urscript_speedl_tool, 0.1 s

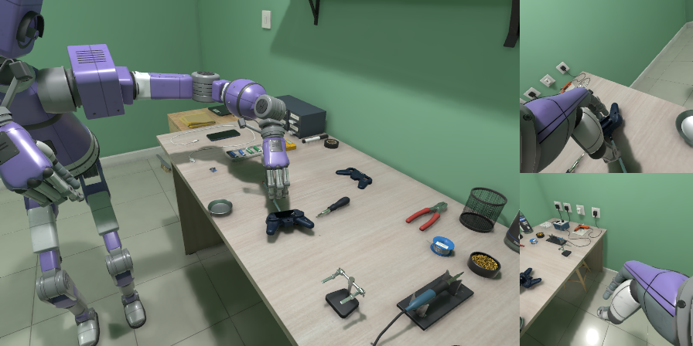R -317 289 435, 26 87 43, 56 23 -80, 8, tips 15 31 124, 15 63 125, 6 44 75, -10 40 66. L 35 456 701, 1 100 -6, -16 6 98, 63, tips 15 -9 124, 21 -87 125, 4 -87 125, -12 -87 122. Camera 550, 0 50 86, 100 -1 0

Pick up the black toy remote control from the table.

speedl(in_tool([0.000, 0.000, 0.000, 0.00, 0.00, 0.00]), a=5) # right
rq_move(235) # right
set_thumb([0.000, 0.000, 0.000]) # right
set_index([0.000, 0.000, 0.000]) # right
set_middle([0.000, 0.000, 0.000]) # right
set_ring([0.000, 0.000, 0.000]) # right
speedl(in_tool([-0.087, -0.051, 0.011, 0.02, -0.02, -0.26]), a=5) # left
rq_move(86) # left
set_thumb([0.000, 0.000, 0.000]) # left
set_index([0.000, 0.000, 0.000]) # left
set_middle([0.000, 0.000, 0.000]) # left
set_ring([0.000, 0.000, 0.000]) # left
